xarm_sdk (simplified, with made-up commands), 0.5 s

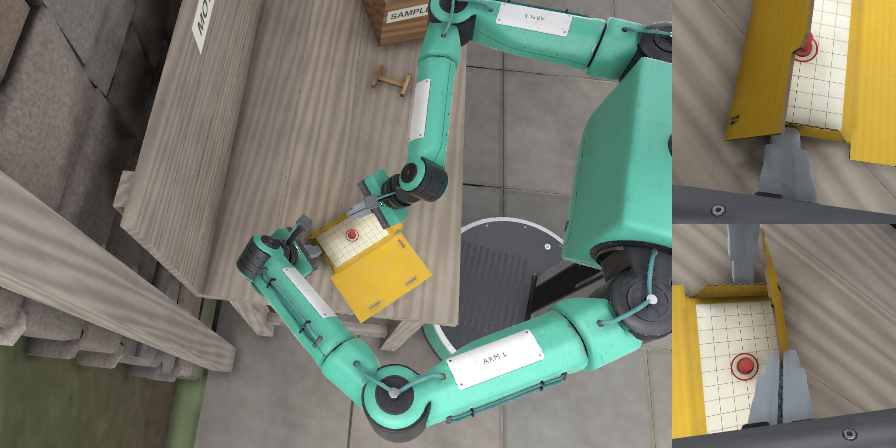R 556 125 94, 57 19 -80, 72 -59 37, 1. L 617 216 32, -37 -45 -81, -77 64 -1, 0. Base. Camera 491 543 1154, 8 -34 -94, -96 -29 2
right.set_servo_cartesian([555.9, 125.2, 93.6, 155.0, -28.6, 62.9])
right.set_gripper_position(7)
left.set_servo_cartesian([617.2, 216.1, 31.6, -179.6, -35.7, -130.2])
left.set_gripper_position(0)
base.move(0.0, 0.0, 0.0)

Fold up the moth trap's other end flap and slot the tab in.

right.set_servo_cartesian([545.4, 134.0, 83.5, 145.5, -25.3, 67.3])
right.set_gripper_position(1)
left.set_servo_cartesian([617.3, 215.5, 31.4, -179.6, -35.8, -130.1])
base.move(0.0, -0.1, 0.0)
